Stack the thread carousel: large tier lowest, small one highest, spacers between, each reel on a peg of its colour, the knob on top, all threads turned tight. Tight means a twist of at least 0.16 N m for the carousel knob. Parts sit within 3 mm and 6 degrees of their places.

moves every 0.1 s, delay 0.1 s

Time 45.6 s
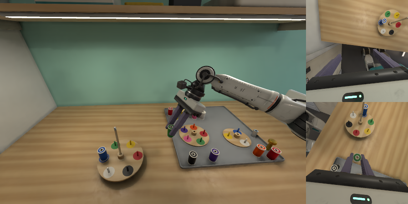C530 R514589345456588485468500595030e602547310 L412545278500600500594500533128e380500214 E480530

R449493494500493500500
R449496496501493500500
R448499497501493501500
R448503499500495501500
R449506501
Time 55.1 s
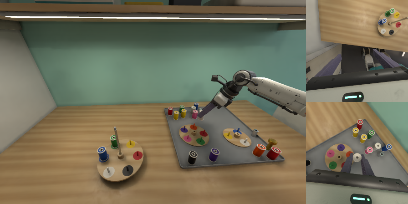C530 R566593378464588530562499578030e622544290 L412545278500600500594500533128e380500214 E480530

R473486455498496501500
R472487456498496500500
R469488457499495500500
R466490459499495501500
R464492461499496501500
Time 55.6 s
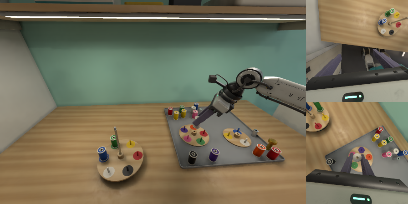C530 R549586355461588527556499583030e626542284 L412545278500600500594500533128e380500214 E480530

R460494464499496500500
R457495467500496500500
R456497469500496501500e487500520
R455499471499496501500e482499524
R454500473499496500500
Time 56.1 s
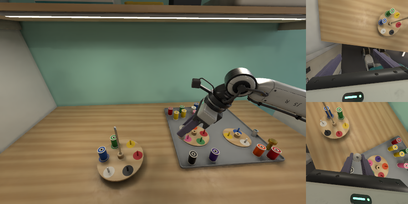C530 R525584337460588524550500587030e620542293 L412545278500600500594500533128e380500214 E480530

R454501473500496500500
R453502475500496501500
R452503477500496501500
R451505480
R450506482500499500500e451500529
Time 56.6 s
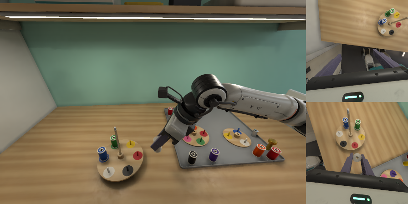C530 R499586323458588521544500590030e600544311 L412545278500600500594500533128e380500214 E480530

R450507485e449501525
R450509487e450502520
R453510489
R458509492
R469507495
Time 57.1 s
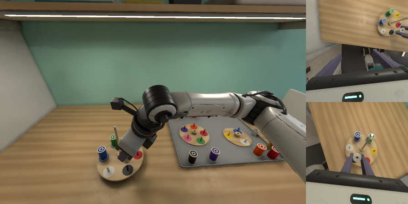C530 R472590317459589520544500590030e571544321 L412544278500600500594500533128e380500214 E480530

R482504497
R492502499
hold
hold
hold
hold
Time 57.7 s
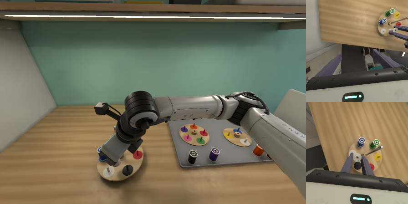C530 R467591316458588521544500590030e566545322 L412544278500600500594500533128e380500214 E480530

R494500499
R488500497
R485501497
R484502496
R488504497
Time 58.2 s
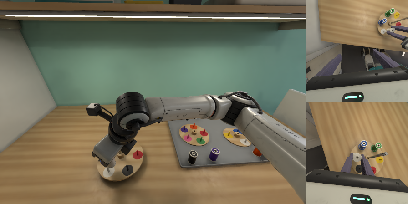C530 R461592315458589520544500590030e560545322 L412544278500600500594500533128e380500214 E480530

R493506498500499501500
R497508499
R499510500
R500515500
R500518500
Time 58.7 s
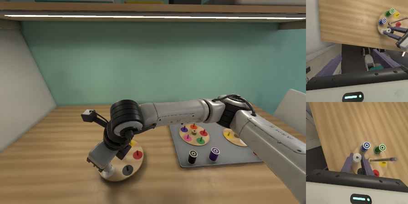C530 R459597314458588520543500590030e559548322 L412544278500600500594500533128e380500214 E480530

R500514500
R500509500500500500512
R500505500
hold
hold
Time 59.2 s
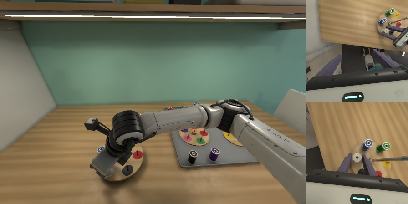C530 R459602314458588520543500590042e559551322 L412544278500600500594500533128e380500214 E480530

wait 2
R500493500
R502486500
R509477496
R519471494500501500500
R530475503500502500500
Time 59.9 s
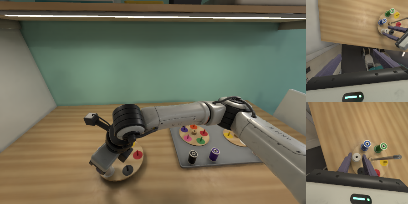C530 R462594313458588520543500590042e562546322 L412544278500600500594500533128e380500214 E480530

R538485516500503499500
R538494529500506499500
R535500537500509500500e539498492
R533504541500509500500
R532504542500509500500
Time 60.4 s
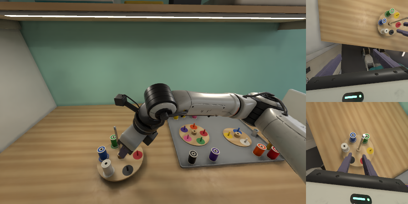C530 R481589326460588525553500585042e583545318 L412545278500600500594500533128e380500214 E480530

R532505543500509500500
R531505543500509499500
R531504542500508499500
R531504542500508500500
R531504542501509500500
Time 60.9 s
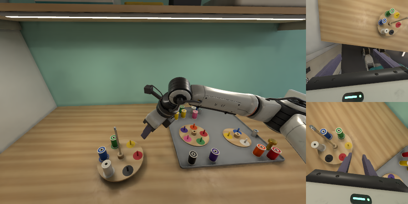C530 R499592350465589530566500575042e596546313 L412545278500600500594500533128e380500214 E480530

R531505543501509500500
R531504543500508500500
R532504542500508500500e507497496
R531505542501508500500
R531504542501509500500
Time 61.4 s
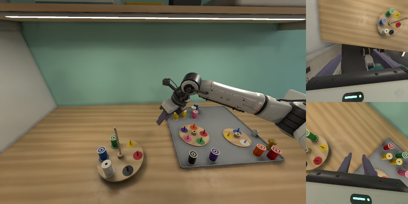C530 R517595373470588536577501564042e601547310 L412545278500600500594500533128e380500214 E480530

R531504542501509500500
R531504542501508499500
R529505539500508499500
R525504535500507500500
R518502525501505500500
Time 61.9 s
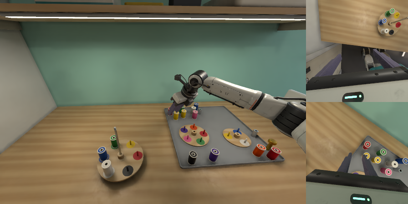C530 R534597396476589539586501551042e597547312 L412545278500600500594500533128e380500214 E480530

R511500515501503500500
R505500507
R501500502501501500500
hold
R500500500
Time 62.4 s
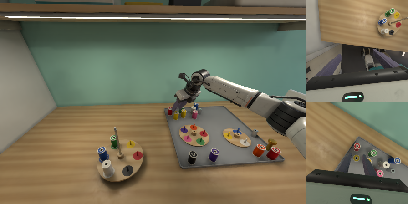C530 R538598402477588541588500547042e596547313 L412545278500600500594500533128e380500214 E480530

R500501500
R500506500
R499513500
R500520500
R500524501
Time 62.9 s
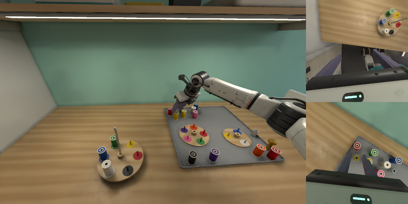C530 R538602402478588541588500547042e596549312 L412545278500600500594500533128e380500214 E480530

R500520500
R499512500
R500505500
hold
hold
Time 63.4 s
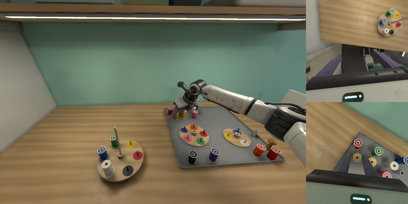C530 R538609402478588541588500547042e596552312 L412545278500600500594500533128e380500214 E480530

R500500500500500499481
hold
R500500500500500500500
hold
hold
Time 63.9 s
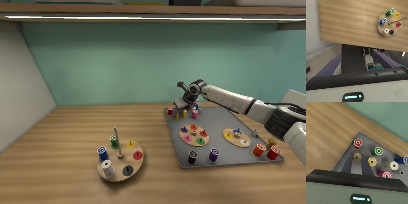C530 R538609402478588541588500547029e596552312 L412545278500600500594500533128e380500214 E480530

hold
R500500500500500500494
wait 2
R500494500
R498487498
R490481490500498500500
R480480481500495500500
R472484472500493500500
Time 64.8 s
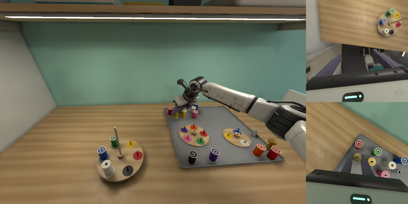C530 R535603399477588541587500549029e597549312 L412545278500600500594500533128e380500214 E480530

R466490466499491500500
R463494464499490500500e499496501
R462494464499490500500
R463494463500490500500
R463494463500490501500
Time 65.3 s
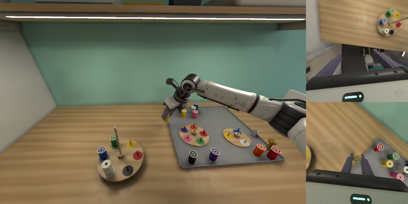C530 R516598380471588537577499564029e596548313 L412545278500600500594500533128e380500214 E480530

R464494464499491501500
R463494464499491500500
R463493463499490500500
R464494464499490500500
R466494467500491500500
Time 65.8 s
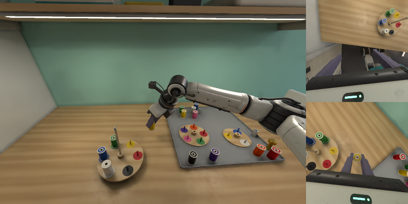C530 R495594360464588530564500577029e588548316 L412545278500600500594500533128e380500214 E480530

R470494470500492500500e482495507
R478496478500494500500
R487498487
R494499494500499501500
hold
